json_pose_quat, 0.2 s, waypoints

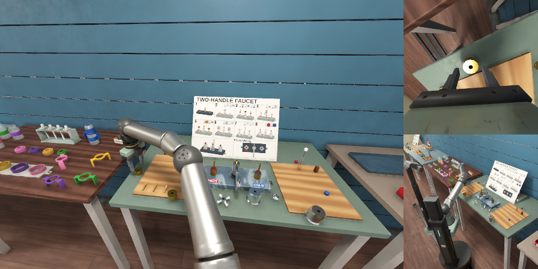R 713 -40 53, -1 0 -100, 42 -91 0, 54. Base. Camera 4 94 594, 68 -54 -49, -62 -79 0
{"arm": {"position": [0.713, -0.040, 0.053], "rotation": [0.001, 0.977, 0.213, -0.003], "gripper": 0.054}, "base": [0.000, 0.000, 0.000]}

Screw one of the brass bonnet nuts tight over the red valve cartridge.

{"arm": {"rotation": [0.000, 0.977, 0.212, -0.002]}}
